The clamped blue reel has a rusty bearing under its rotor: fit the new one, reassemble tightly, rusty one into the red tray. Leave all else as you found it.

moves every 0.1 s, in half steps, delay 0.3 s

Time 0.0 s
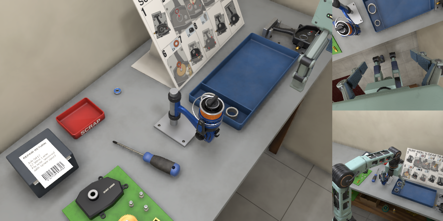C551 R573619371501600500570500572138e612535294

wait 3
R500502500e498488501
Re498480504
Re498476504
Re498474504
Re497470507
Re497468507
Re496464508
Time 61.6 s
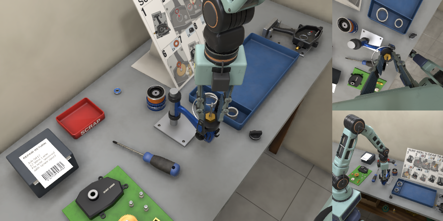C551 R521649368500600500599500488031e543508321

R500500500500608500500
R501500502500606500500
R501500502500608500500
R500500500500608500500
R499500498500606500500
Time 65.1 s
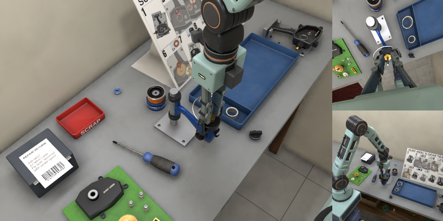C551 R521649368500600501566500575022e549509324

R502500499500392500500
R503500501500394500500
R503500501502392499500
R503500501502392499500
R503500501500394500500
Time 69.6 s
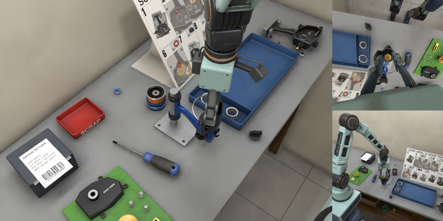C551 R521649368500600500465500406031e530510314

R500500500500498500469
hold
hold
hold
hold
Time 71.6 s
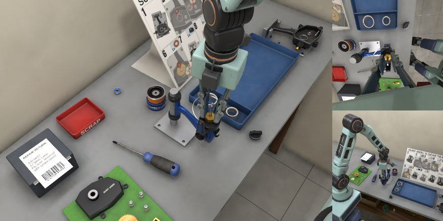C551 R521649368500600500593500464022e541509320

R502500499500394500500
R502500499500394500500
R502500499500392500500
R503500498500392500500
R503500498502392499500
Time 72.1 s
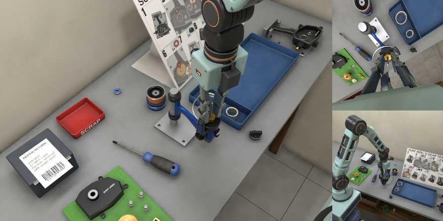C551 R521649368500600500581500559022e548509323

R502500499500392500500
R502498499500410500500
R503496501500452500500
R502494499
hold
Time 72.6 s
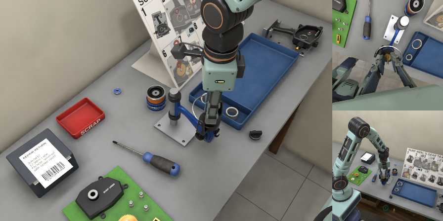C551 R521649368500600500493500600022e554509327

hold
R503500501500500500500
hold
hold
R502476499500506500500
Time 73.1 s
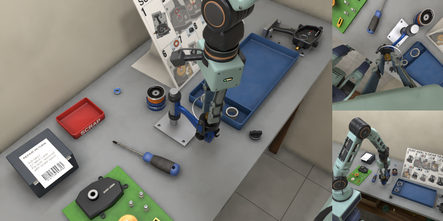C551 R521648368500600500472500596022e556509327

R502452499500510500500
R500436500500512500500
R496434501499514498500
R482442505500516500500
R464454511500518500500
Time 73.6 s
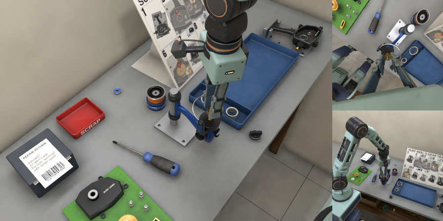C551 R521641368500600500476500597022e558507323

R434476517500520500500
R410500521500520500500e469524546
R401510525500520500500e458532556
R401510525498520501500
R402510524501520502500
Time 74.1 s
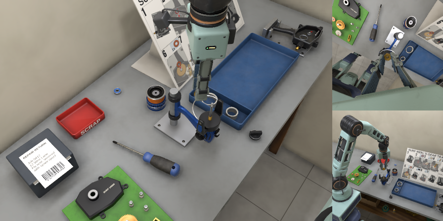C551 R511630371500600500493500600022e556504317

R402512524501522502500
R408524522501524502500
R417542521501524502500
R444570514501524502500
R473590507501522502500
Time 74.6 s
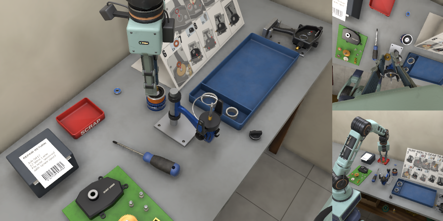C551 R484633378500600499513501599022e542514330

R492602503501522502500
R501604502501522502500
R502604499503520501500
R502596499503518501500
R502578499501516502500
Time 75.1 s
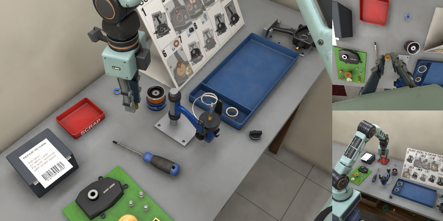C551 R474655381500600499534501594022e528528340

R503560501500512500500
R501542502500506500500
R500528500
R500516500
R500508500
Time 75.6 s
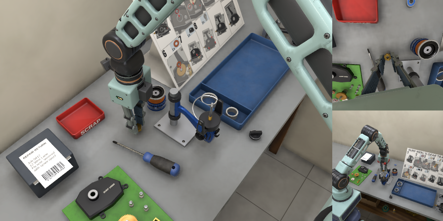C551 R474676381500600500547500588022e520540345

hold
hold
R500500500
hold
hold
hold
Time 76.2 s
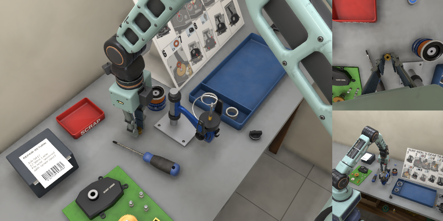C551 R474679381500600500547500588022e519543346

R500502500500500500514
hold
hold
R498498501
R500490500
R500470500500502500500
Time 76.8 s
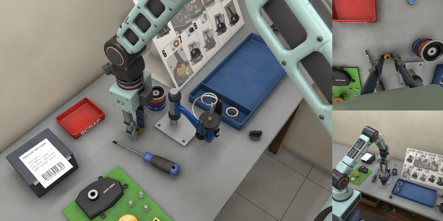C551 R474679381500600500547500588036e519543346

R502444499500504500500
R502420499500504500500
R500408500500504500500
R500404500500506500500
R500404500499506498500
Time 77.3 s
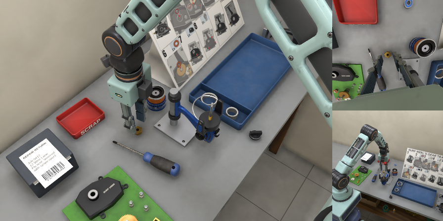C551 R474671381500600500549500587036e521538344

R502404499499506498500
R510410498500506500540
R533418492498506501540
R557436485497506499540
R578462482499506498540
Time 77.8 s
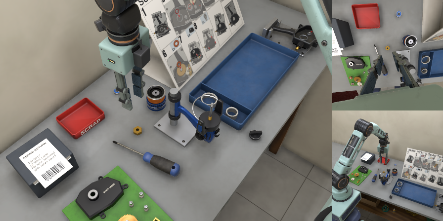C551 R475645381500600501553499585036e528524335

R587482478499506498540
R592490478500506500529
R594490478500504500500
R596490477499504498500
R592494478499506498500
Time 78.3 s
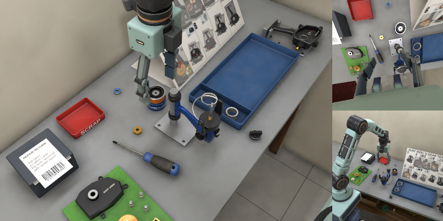C551 R493633376500600500558500581093e540512325

R584498478499506498500
R571506483499504498500
R542520490
R518526497
R506518498
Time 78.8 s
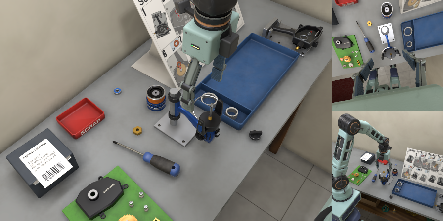C551 R517631369499600501562500579100e552503314

R502508499
hold
hold
hold
hold
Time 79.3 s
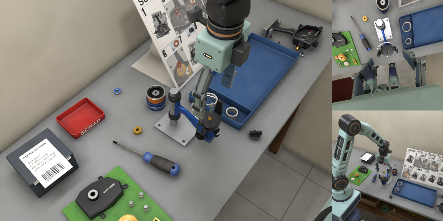C551 R521635368500600500562500578100e554504315

R500518500500502500500
R500534500500504500500
R500540500
R500536500
R500530500
R500524500
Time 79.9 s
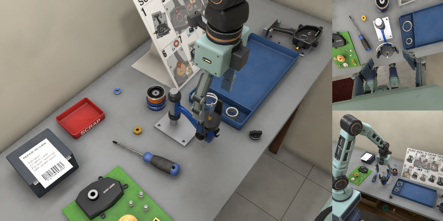C551 R521639368500600500563500577100e552505317

R502516499
R502508499
R500502500
hold
R500500500500502500460
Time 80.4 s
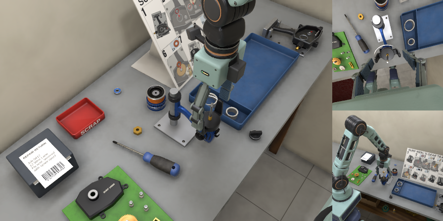C551 R521646368500600500563500577100e550508322

R500500500500502500460
R500500500500500500460
R500500500500500500460
R500500500500500500460
R500500500500500500490
R500500500500500500490
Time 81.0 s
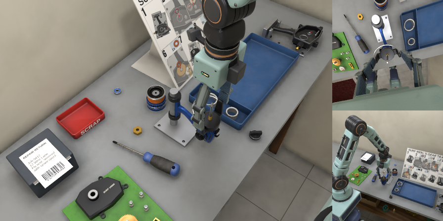C551 R521647368500600500564500577085e550508323

R500500500500500500490
hold
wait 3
R500476500
R500450500
R500436500
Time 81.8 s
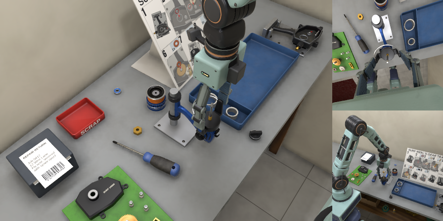C551 R521647368500600500564500577084e550508323

R500434500
R498432501
R501432504
R514446524
R528462551
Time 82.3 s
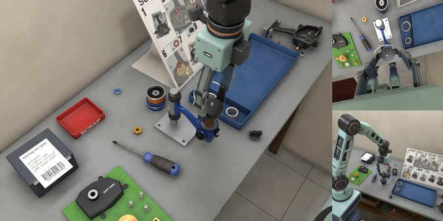C551 R521632368500600500564500577084e554503314

R541488574
R550508587
R550528587
R547542582e513532571
R544556574
